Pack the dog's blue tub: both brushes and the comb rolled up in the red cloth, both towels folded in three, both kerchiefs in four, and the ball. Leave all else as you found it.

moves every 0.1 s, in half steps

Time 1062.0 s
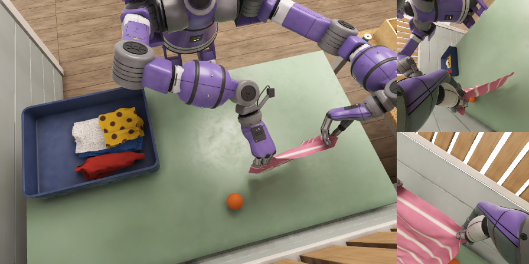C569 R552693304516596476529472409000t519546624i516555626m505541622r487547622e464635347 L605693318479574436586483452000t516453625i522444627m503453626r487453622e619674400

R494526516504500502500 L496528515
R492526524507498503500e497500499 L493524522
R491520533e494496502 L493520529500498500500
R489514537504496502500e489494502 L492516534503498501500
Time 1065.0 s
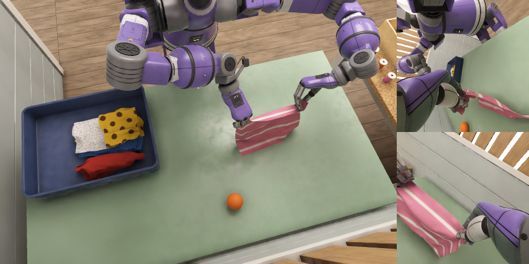C569 R541709343512599492541488410000t519546624i516556626m505541622r487547622e459635347 L594706357474581447592503460000t516453625i522444627m503453626r487453622e630674441

R493492519502494499500 L493482522494504499500
R493494522503494501500 L492486524497504499500
R491494523503494501500 L491488526497504499500
R492496524502492499500 L491492526496504498500
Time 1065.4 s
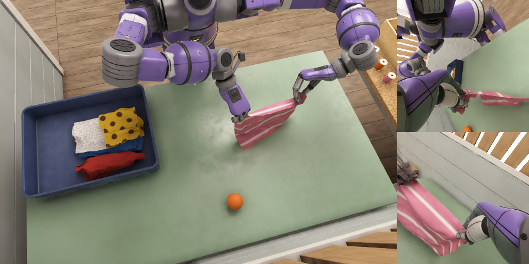C569 R540708348512599494545489411000t519546624i516556627m505541622r487547622e457633348 L593703362473580446590501457000t516453625i522444627m503453626r487453622e630670446

R492498524502492499500 L492496524496504498500
R496500515 L494498516
R498500504
hold
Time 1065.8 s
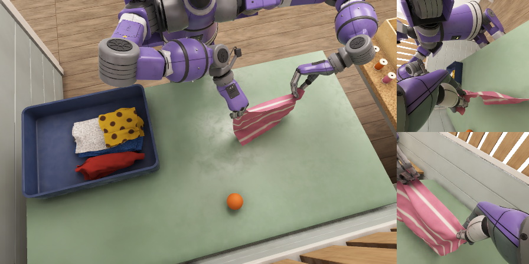C569 R539707351513599495548490413000t519546624i516556627m505541622r487547622e456633348 L591702365473579444590499456000t516453625i522444627m503453626r487453622e630668450

hold
hold
hold
hold
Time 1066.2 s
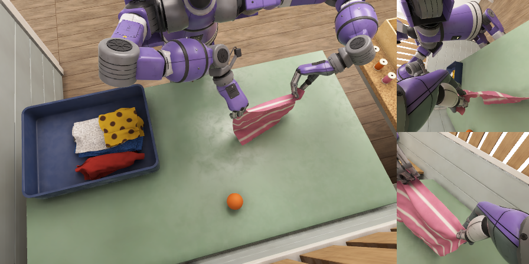C569 R539707351513599496548490413000t519546624i516556627m505541622r487547622e456633348 L591702365473579445590499456000t516453625i522444627m503453626r487453622e630668450

hold
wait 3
R501500497 L502500499 B499500500
R501500494 L502500496 B498500500
R503500493502500499500 L502500492 B496500500
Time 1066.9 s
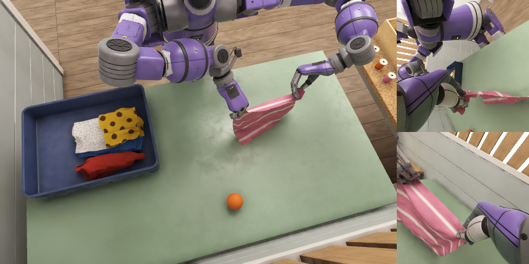C569 R539707351513599496548490413000t519546624i516556627m505541622r487547622e455633348 L592702365473579445590500456000t516453625i522444627m503453626r487453622e630668450

R504500488 L502498489 B494500500
R504500485 L503498486 B492500500
R503500483e497494502 L505500482 B491499500
R504500481e499496503 L505500479 B490499501
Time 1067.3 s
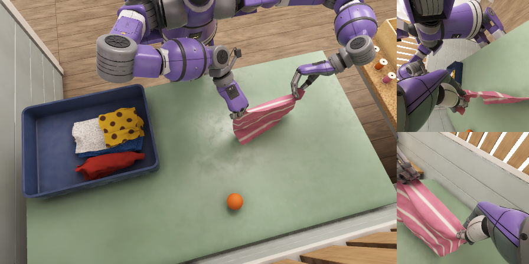C569 R539708351513599496548490413000t519546624i516556627m505541622r487547622e454633351 L591702365473579445590500456000t516453625i522444627m503453626r487453622e629670449

R506498477e497502499 L504500478 B488500501
R506500477 L506500477 B487500500
R506500474 L509500474 B486500500
R506500474 L507500471 B485500501
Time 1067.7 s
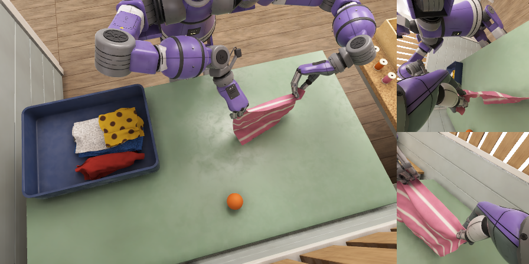C569 R539708351513599496548490413000t519546624i516556627m505541622r487547622e452634356 L592702365473579445590500456000t516453625i522444627m503453626r487453622e628674449

R506500469 L506500469 B484500501
R509500470 L507500471e499504469 B484500500
R509498470 L509498470e498504468 B484500500
R508500468 L508500468 B484500500
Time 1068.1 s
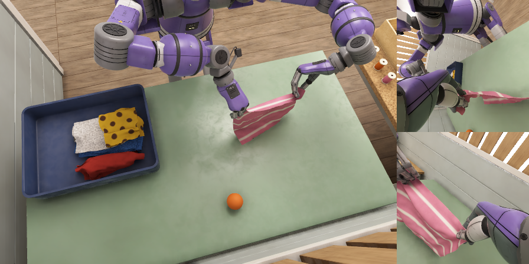C569 R539707351513599496549490413000t519546624i516556627m505541622r487547622e450636362 L592702365473579445590500456000t516453625i522444627m503453626r487453622e626676449

R508500468 L508502468 B484500501
R507500471 L508500468 B484499501
R507500471 L507500471 B485499501
R507500471e504500499 L505500472 B485500500
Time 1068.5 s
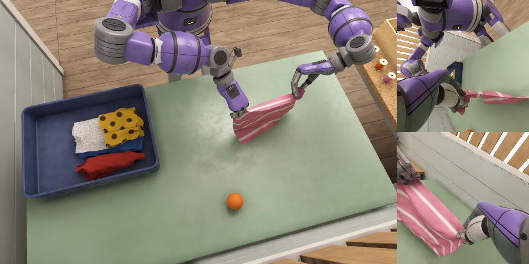C569 R539708352513599497549490413000t519546624i516556627m505541622r487547622e449637368 L592702366473579445590500456000t516453625i522444627m503453626r487453622e623678449

R506500474 L506500474 B486500500
R508500476 L508500476 B487500500
R504500478 L506500477 B488500500
R504500478 L504500478 B489500500
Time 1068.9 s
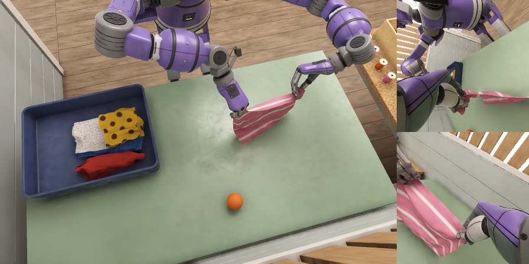C569 R539708352513599497549490413000t519546624i516556627m505541622r487547622e448638374 L592702366473579445590500456000t516453625i522444627m503453626r487453622e620679448

R505500482 L505500482 B491500501
R504500485 L504500485 B493500501
R503500486 L504500488 B494500500
R502500492 L502500492 B495500500
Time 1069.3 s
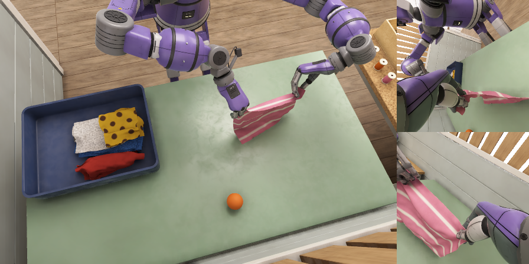C569 R539708352513599496549490413000t519546624i516556627m505541622r487547622e448639377 L592702366473579445590500456000t516453625i522444627m503453626r487453622e618680448

R499500496 L499500496
R501500497 L501500497
hold
hold
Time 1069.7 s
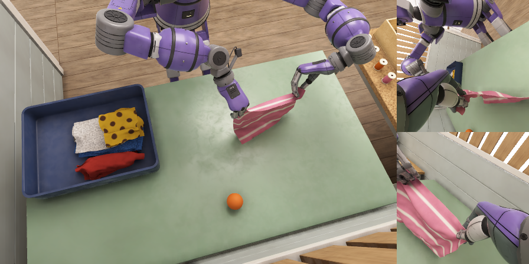C569 R539708352513599496549490413000t519546624i516556627m505541622r487547622e448639377 L592702366473579445590500456000t516453625i522444627m503453626r487453622e618680448

hold
hold
hold
hold
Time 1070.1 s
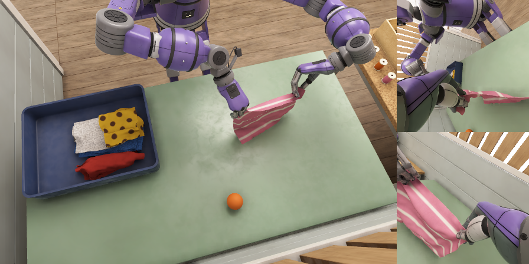C569 R539708352514599496549490413000t519546624i516556627m505541622r487547622e448639377 L592702366473579444590500456000t516453625i522444627m503453626r487453622e618680448

hold
hold
L500500500494506492500
R498500501497502499500 L498500501490512485500
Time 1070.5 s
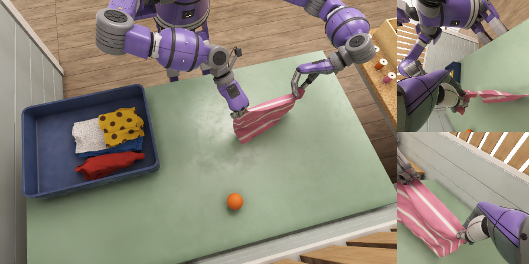C569 R539707352514599496549490413000t519546624i516556627m505541622r487547622e448639377 L592702366475578443588495454000t516453625i522444627m503453626r487453622e618680448

L497500502490514482500
R498500501497502499500 L497500502489514481500
R499500503497502499500 L497500502489514481500
R498500504496502501500 L499500503489514483500
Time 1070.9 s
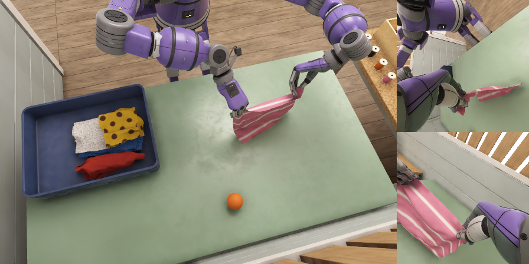C569 R539708352514599494547488413000t519546624i516556627m505541622r487547622e448639377 L591702366479577439581479446000t516453625i522444627m503453626r487453622e618679448

R498500504 L498502504489514483500
R498502504497502499500 L497502507489514481500
R496502505 L497502507489514481500
R497502507497502499500 L497502507489514481500
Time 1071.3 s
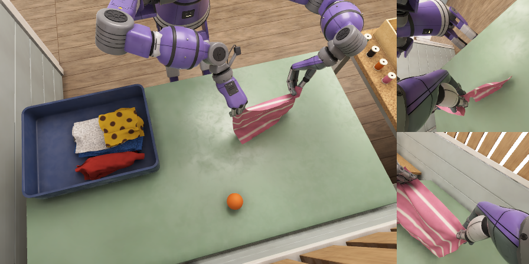C569 R538708353514599491546486412000t519546624i516556627m505541622r487547622e448639377 L591703367483574435571463440000t516453625i522444627m503453626r487453622e618678450

R497500509 L496504508490514482500
R495502511498502501500 L495504511490514482500
R491502516 L494504516491512487500
R490504524 L490506521493510490500
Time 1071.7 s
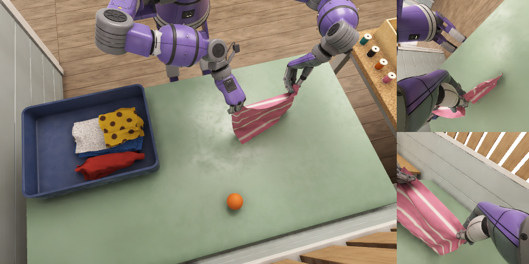C569 R537708356514599490545485412000t519546624i516556627m505541622r487547622e448639377 L590704370485571431560451437000t516453625i522444627m503453626r487453622e619678453

R491504526 L491508526497506492500
R492506527 L492510527
R490508528e499494503 L492508527499502498500
R490508528503500501500 L491508530
